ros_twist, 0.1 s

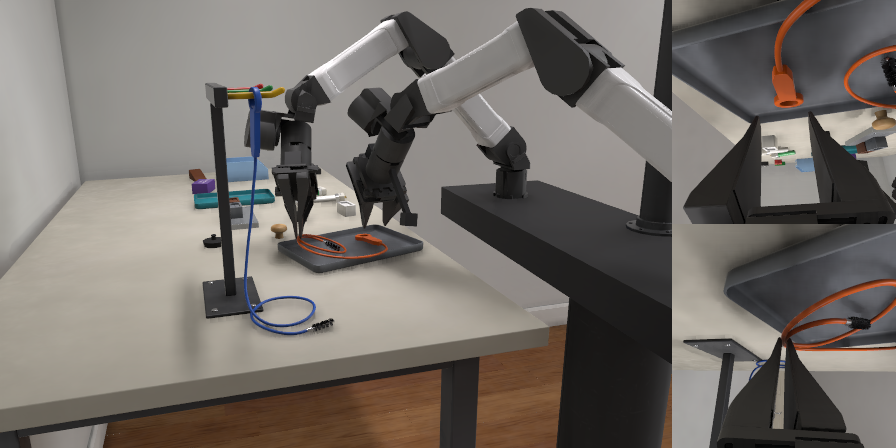R 527 -190 45, 12 65 -75, -98 22 3, 4. L 382 -197 53, 12 -64 -76, 99 17 1, 40. Camera 643 805 331, -18 -95 -26, -98 19 -3

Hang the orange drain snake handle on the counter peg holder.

right_twist: {linear: {x: 0.000, y: 0.000, z: 0.000}, angular: {x: 0.00, y: 0.00, z: 0.00}}
right_gripper: {position: 0.002}
left_twist: {linear: {x: 0.003, y: -0.004, z: -0.007}, angular: {x: 0.01, y: 0.03, z: 0.06}}
left_gripper: {position: 0.040}
